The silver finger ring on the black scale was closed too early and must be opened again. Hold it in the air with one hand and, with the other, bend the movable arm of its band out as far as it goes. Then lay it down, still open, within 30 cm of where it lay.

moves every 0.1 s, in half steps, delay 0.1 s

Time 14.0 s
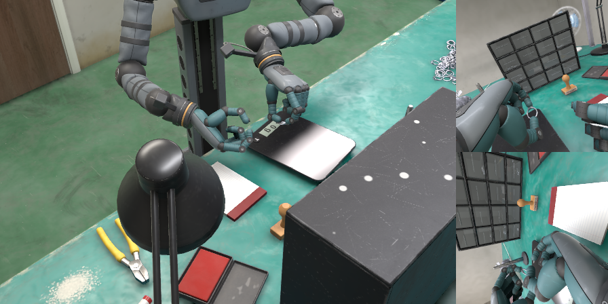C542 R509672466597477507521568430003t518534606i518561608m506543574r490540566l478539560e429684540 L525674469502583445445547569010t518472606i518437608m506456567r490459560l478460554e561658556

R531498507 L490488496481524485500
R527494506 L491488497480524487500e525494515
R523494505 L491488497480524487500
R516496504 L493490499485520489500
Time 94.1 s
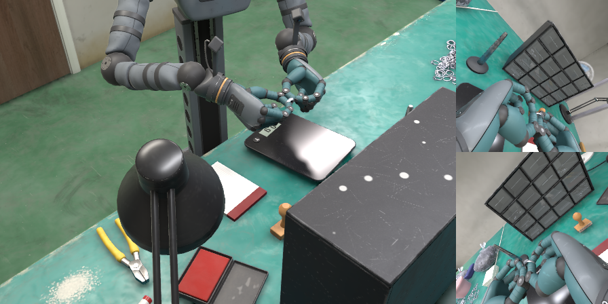C542 R528661469593524528525516404000t518541608i519549609m507545562r490543556l478542551e427666519 L530661469451511414414483547000t518463609i521452607m506456568r490459561l478460555e548684579

Rt503520485 Li500503498l501501501
Lm500500501r500500501
Lt500492495
hold
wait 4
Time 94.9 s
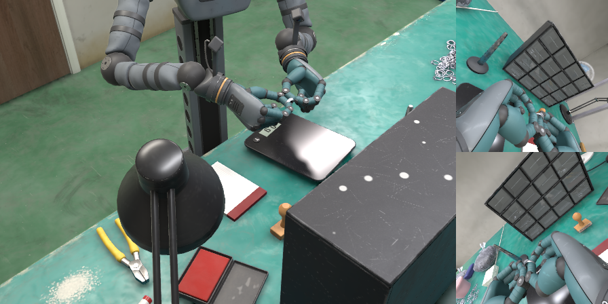C542 R528661469593524528525516404000t518541608i519549609m507545562r490543556l478542551e427666519 L530661469451511414414483547000t517463609i520451607m507457570r490459562l479461556e548684579

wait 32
R496498499499502501500 L499500504501494499500e496500493
R494498497499504501500 L499498504503486497500e487500491
R491496497499504501500 L499498504501482496500
R493498499497504503500 L500498506501484496500e484500491
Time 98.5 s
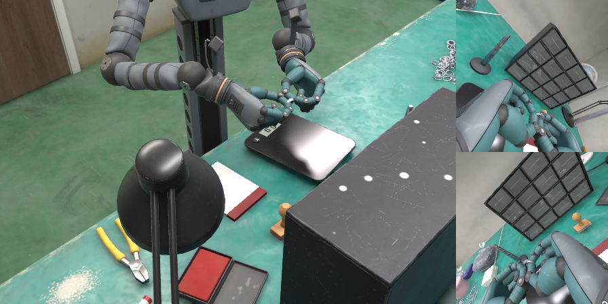C542 R528661469593525527524516404000t518542608i519549609m507545562r490543556l478542551e427666519 L530661469455512411411483542000t517463610i520451607m507457570r490459562l479461556e546685578

Ri504482484 L502500504501490496500
Lt501489493i501504497
hold
hold
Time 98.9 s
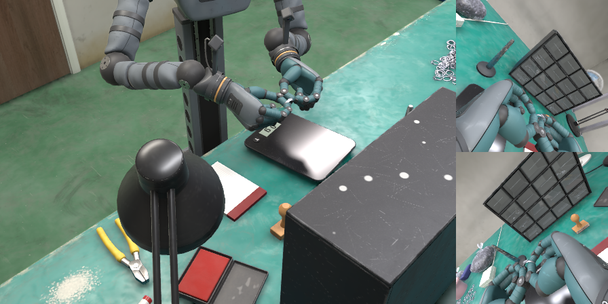C542 R528661468593527526523515404000t518542608i519549609m507545562r490543556l478542551e426666519 L531661470462513408408484536000t517465611i520452607m507457570r490459562l479461556e544685577

hold
Li500504498
hold
hold
